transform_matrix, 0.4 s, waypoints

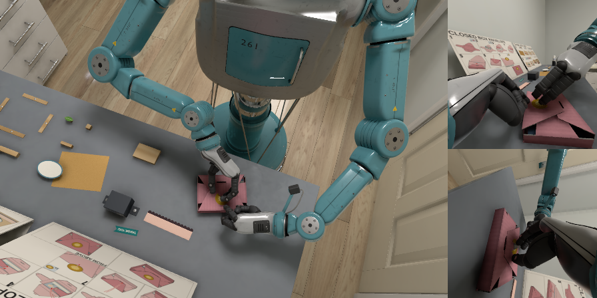R 470 -46 863, 62 -7 -78, 32 93 17, 20, tips 15 29 124, 23 64 125, 6 64 125. L 509 -16 860, -37 -64 -67, -58 72 -37, 0, tips 21 -44 80, 18 -47 124, 6 -43 75. Base. Camera 718 -29 1733, -40 -3 -92, -19 98 5
right matrix: -0.716 0.316 0.622 0.470 0.350 0.934 -0.071 -0.046 -0.604 0.167 -0.780 0.863; gripper: 0.020; thumb: 0.015 0.029 0.124; index: 0.023 0.064 0.125; middle: 0.006 0.064 0.125
left matrix: -0.725 -0.581 -0.370 0.509 -0.252 0.724 -0.643 -0.016 0.641 -0.372 -0.671 0.860; gripper: 0.000; thumb: 0.021 -0.044 0.080; index: 0.018 -0.047 0.124; middle: 0.006 -0.043 0.075
base: 0.000 0.000 0.000

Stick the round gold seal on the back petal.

right matrix: -0.667 0.314 0.675 0.468 0.347 0.934 -0.092 -0.046 -0.659 0.173 -0.732 0.864; gripper: 0.021; thumb: 0.015 0.028 0.125; index: 0.024 0.064 0.125
left matrix: -0.727 -0.575 -0.374 0.502 -0.245 0.727 -0.641 -0.024 0.641 -0.375 -0.670 0.854; thumb: 0.022 -0.044 0.080; index: 0.018 -0.048 0.125; middle: 0.006 -0.044 0.075
